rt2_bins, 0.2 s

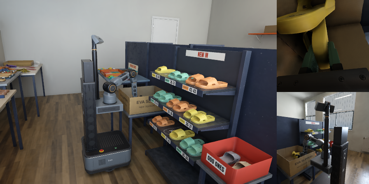R 581 93 643, 96 -16 -22, 20 -11 97, 23. Base. Camera -360 -1817 1375, 37 89 -27, 93 -37 3

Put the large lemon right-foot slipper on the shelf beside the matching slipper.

0 127 129 145 128 128 128 253 128 128 128
